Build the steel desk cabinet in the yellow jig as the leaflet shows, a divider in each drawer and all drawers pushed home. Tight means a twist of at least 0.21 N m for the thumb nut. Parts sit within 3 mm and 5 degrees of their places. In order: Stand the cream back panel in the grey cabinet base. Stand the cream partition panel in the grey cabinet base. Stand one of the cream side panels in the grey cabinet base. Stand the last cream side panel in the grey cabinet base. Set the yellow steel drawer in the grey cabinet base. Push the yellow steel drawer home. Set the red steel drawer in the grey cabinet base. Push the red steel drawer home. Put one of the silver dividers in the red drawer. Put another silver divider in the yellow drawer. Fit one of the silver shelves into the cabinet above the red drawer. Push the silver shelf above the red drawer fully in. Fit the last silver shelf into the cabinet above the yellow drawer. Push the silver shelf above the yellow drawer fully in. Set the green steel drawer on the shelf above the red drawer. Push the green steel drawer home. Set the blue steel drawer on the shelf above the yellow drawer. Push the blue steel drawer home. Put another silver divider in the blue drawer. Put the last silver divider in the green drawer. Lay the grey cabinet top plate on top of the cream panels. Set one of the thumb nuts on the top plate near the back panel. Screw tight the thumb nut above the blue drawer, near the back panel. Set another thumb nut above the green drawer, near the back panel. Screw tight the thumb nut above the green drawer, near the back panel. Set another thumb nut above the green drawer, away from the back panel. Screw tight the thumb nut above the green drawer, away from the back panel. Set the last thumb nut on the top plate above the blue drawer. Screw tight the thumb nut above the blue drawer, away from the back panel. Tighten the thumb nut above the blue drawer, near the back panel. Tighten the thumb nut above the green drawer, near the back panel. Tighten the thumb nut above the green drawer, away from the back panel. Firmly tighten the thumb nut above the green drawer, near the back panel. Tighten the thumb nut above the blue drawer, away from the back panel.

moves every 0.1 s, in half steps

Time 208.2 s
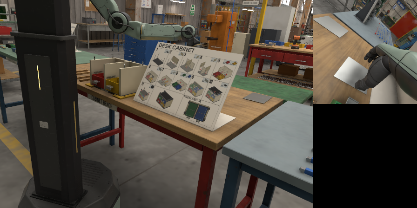C520 R563573529500600499574500433090t520502649i527611650m506611650r484612645e452509558

R501530496
hold
hold
hold
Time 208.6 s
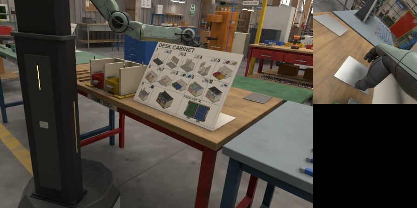C520 R563577529501600499574499433090t520502649i527611650m506611650r484612645e453508558

hold
hold
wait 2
R498500498
hold
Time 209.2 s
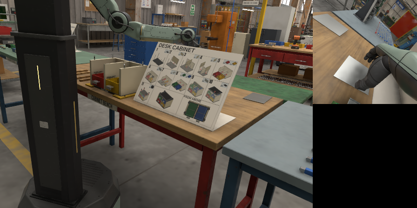C520 R563577528501600499574499433090t520502649i527611650m506611650r484612645e453508558

hold
R500524500
R500546498
R500550498
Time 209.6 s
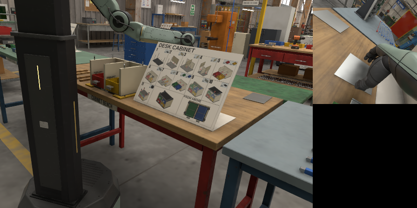C520 R563584528500600499574499433090t520502649i527611650m506611650r484612645e454507557

R500542500
R498526500
hold
Rm499500500
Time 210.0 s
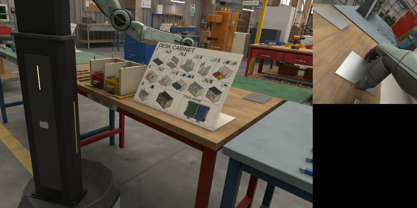C520 R563588528501600499574499433091t519501649i527611650m506611650r484612645e456506557

Rt500502500m499498500r500498500
Rt500505500i500496500m500495500r500495500
Rr500495500
Rt500506500i500496500m500495500r500495500
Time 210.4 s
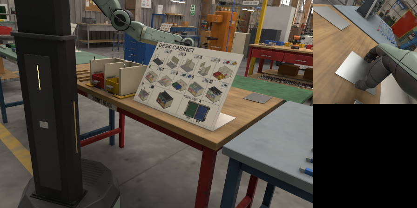C520 R563588528501600499574499433087t519503649i527609650m505608650r484607645e456506557

Rt500506500i500496500m500495500r500495500
Ri500496500m500499500r500495500
Rt500501500i500496500r500495500
Ri500496500r500495500
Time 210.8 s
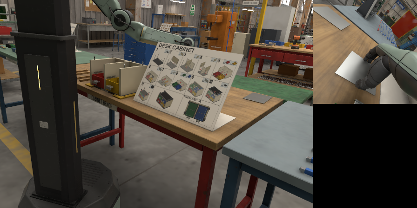C520 R563588528501600499574499433082t519505648i527604650m505608650r484600645e456506557

Ri500495500r500495500
Rt500507500i500498500r500502500
Rt501518500i500492500m500496500
Rt502528499i500487500m500493500
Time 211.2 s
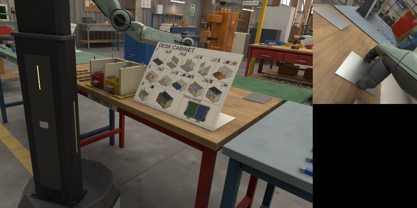C520 R563588528501600499574499433082t519506648i527605650m505608650r484601645e456506557

Rt502529498i500485499m500492499
R498506500
hold
Rm500491500
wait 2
R498500500
R498492500
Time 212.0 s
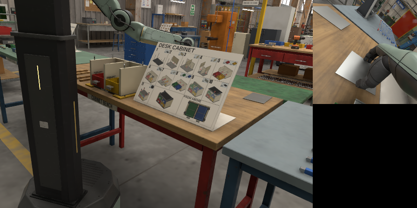C520 R563587528500600499574499433082t519507649i527605650m506609650r484601645e455506557

R500478500
R498464502
R490452512
R480444524498498498500
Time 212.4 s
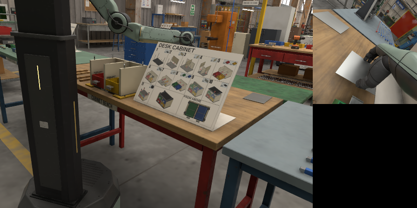C520 R562579530501600499574499433082t519507649i527605650m506609650r484601645e452509558

R470444536498494498500
R458454547498492500500
R452458554498492500500
R444462566498490500500
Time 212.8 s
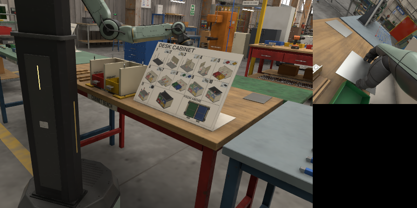C520 R552568541503600497578496437082t519507649i527605650m506609650r484601645e440518563

R436464578498488498500
R427466586500486498500
R424468588500486498500
R422472589498486498500
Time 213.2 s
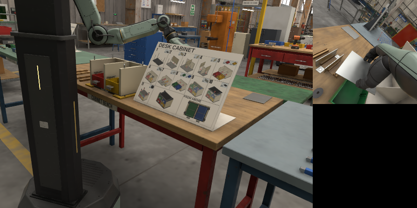C520 R536561560506600496583493445082t519507649i527605650m506609650r484601645e424526568

R422474589498484498500
R422476589500484498500
R420478589500484498500
R419480587500484498500
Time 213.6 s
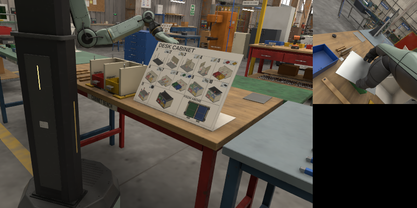C520 R521556577509599495589489455082t519507649i527605650m506609650r484601645e408531571

R419480587500484498500
R420480589502482498500
R420482589502482498500
R417482588502482498500
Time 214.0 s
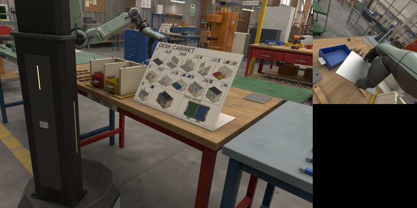C520 R501551599514599496594486468082t519507649i527605650m506609650r484601645e395532570

R417482588502482498500
R417482588502482498500
R417484588502482498500
R417484588502482498500
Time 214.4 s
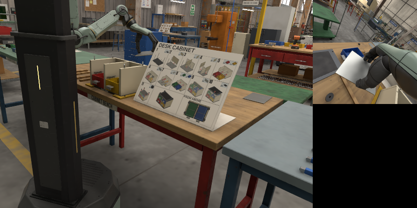C520 R483547618518598498596482481082t519507649i527605650m506609650r484601645e387533567

R417482588504482497500
R417484588504480497500
R417484588504480497500
R417482588504480497500
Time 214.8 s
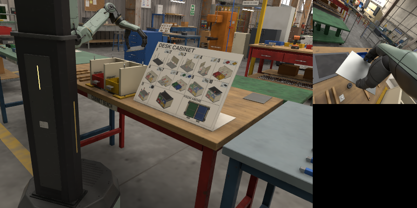C520 R467544635522598501597479492082t519507649i527605650m506609650r484601645e386533565

R417482586504480499500
R420484581504480499500
R427486575504482499500
R449490553504488499500
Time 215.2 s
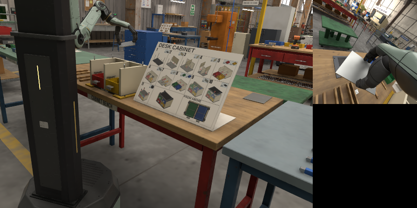C520 R450540653524597507597476506082t519507649i527605650m506609650r484601645e388533570

R478496523
R495498505
hold
hold
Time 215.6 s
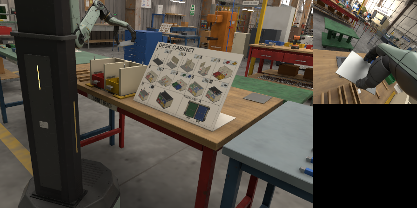C520 R447539656523597508597476508082t519507649i527605650m506609650r484601645e388533571

hold
hold
R500498502
hold
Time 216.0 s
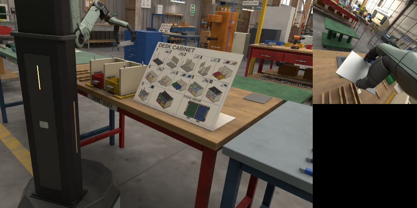C520 R447539656523597508597476508082t519507649i527605650m506609650r484601645e388533571

hold
R500500500
B499500498
B495500493
B489500487
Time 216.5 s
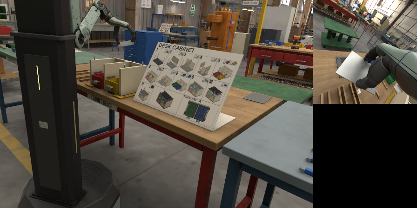C520 R448540655523597508597476507082t519507649i527605650m506609650r484601645e388533570

B484500481
B479500475
B474501468
B469501462
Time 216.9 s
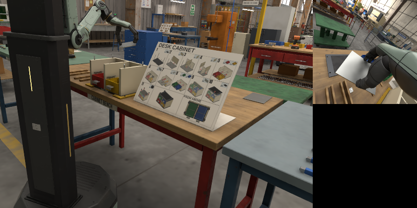C520 R454540641524597506597476499082t519507649i527605650m506609650r484601645e387533561

R502498498 B465501459
B461502454
B457502448
B453502446
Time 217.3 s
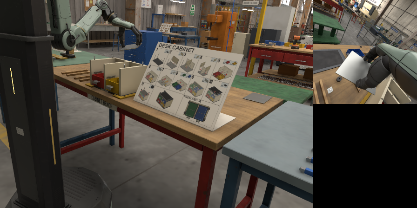C520 R461540613524597503596476485082t519507649i527605650m506609650r484601645e384533544

B451502442
B449503437
B447503435
R500500500 B445503435
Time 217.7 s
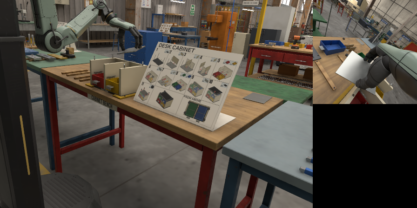C520 R465539575524597498591476467082t519507649i527605650m506609650r484601645e375533522

B445504434
B445504433
B444504435
B445504435
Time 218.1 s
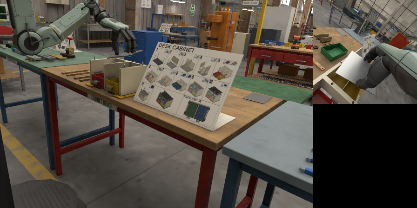C520 R460540534524597493583476449082t519507649i527605650m506609650r484601645e362533501

B446504436
B448503439
B450503442
B452503443
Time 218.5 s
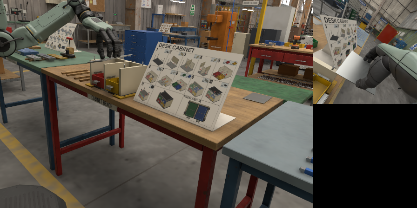C520 R448539497522597489571476434082t519507649i527605650m506609650r484601645e345533483

B455503447
B459502452
B463502457
B467502461
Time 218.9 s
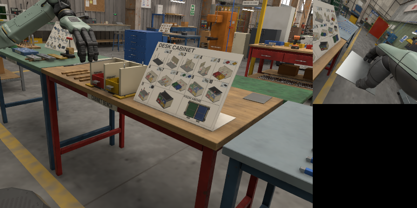C520 R433539469520597485560476423082t519507649i527605650m506609650r484601645e329533472

B472502466
R500500502 B477501473
B481501479
R503500504 B486501484
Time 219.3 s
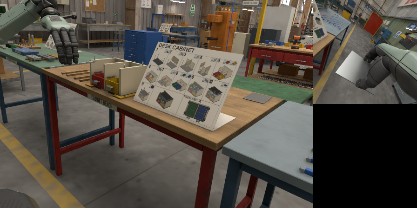C520 R422539455518597484552476418082t519507649i527605650m506609650r484601645e319533467

B492501490
hold
hold
R502500502
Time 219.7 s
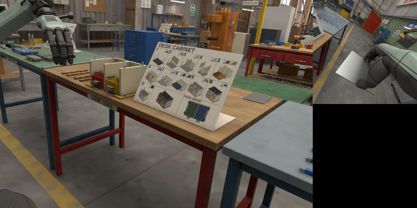C520 R420539453518597483551476418082t519507649i527605650m506609650r484601645e317533466

hold
hold
hold
hold
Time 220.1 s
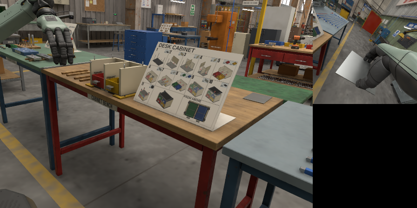C520 R420539453518597483551476417082t519507649i527605650m506609650r484601645e318533466

hold
R510500531502498502500
R520498561503496504500
R529498584503494506500
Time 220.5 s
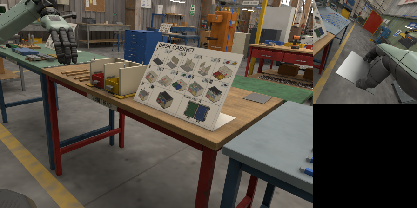C520 R422539457518597484552477418082t519507649i527605650m506609650r484601645e321532468

R533500597505492505500
R535500605505492505500
R535498605505492505500
R535498605507492505500
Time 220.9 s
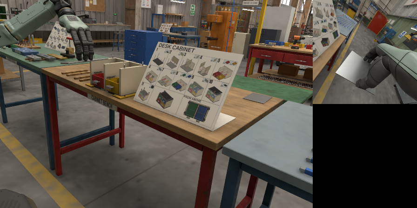C520 R430539482514598488558482420082t519507649i527605650m506609650r484601645e334530476

R535500605507490507500
R535498605505490507500
R533498606505492505500
R533498606505492505500
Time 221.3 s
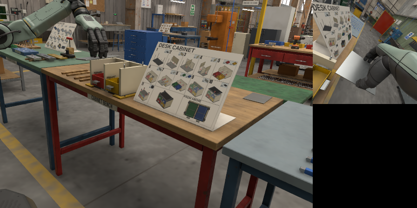C520 R438540506510599492563487424082t519507649i527605650m506609650r484601645e345525487

R533500606505490507500
R533500606505490507500
R533500606505492505500
R533504606507492505500
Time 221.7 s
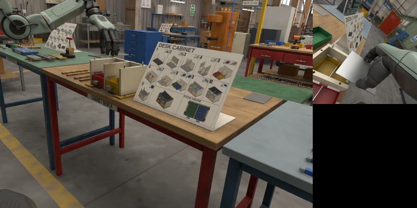C520 R445540530505600495569493428082t519507649i527605650m506609650r484601645e356516501

R531508604507492505500
R529518598505492505500
R525528585505492503500
R516540552504494501500
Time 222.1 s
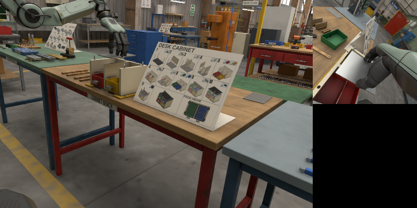C520 R451544552501600498573498431082t519507649i527605650m506609650r484601645e364505513

R506546521
R502536502
R501520496502500500500
R500508498
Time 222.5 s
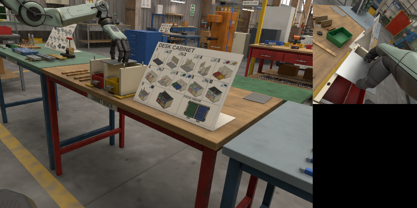C520 R452552554501600499574499432082t519507649i527605650m506609650r484601645e364504514

R500504500
hold
hold
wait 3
R498500498
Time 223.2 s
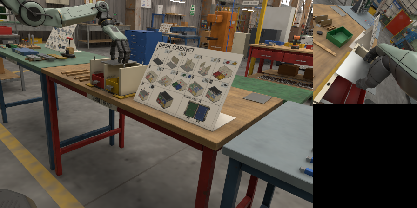C520 R452552554501600499574499432082t519507649i527605650m506609650r484601645e364504514

hold
hold
hold
R500500500t502524499i500487500m500493499r500502500
Rt501507502i500500502m500502500r500511501
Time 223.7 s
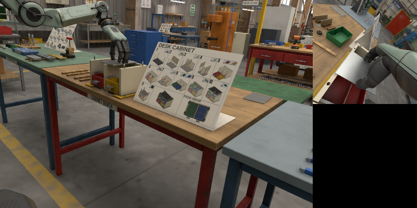C520 R452552554501600499574499432082t519507649i527606650m506610650r484603645e364505513

Rt501488501i500513501m500513500r500520501
Rt501483500i500518499m499515500r500517499
Rt501476495i500513498m499512499r500513499
Rt500483495i500507498
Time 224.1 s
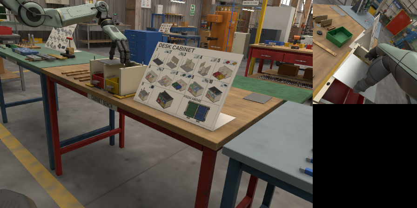C520 R452552554501600499574499432115t520488648i527623650m505625650r484625646e364505513

Rt500488496
Rt500499500
Rt500504502
Rt500506502
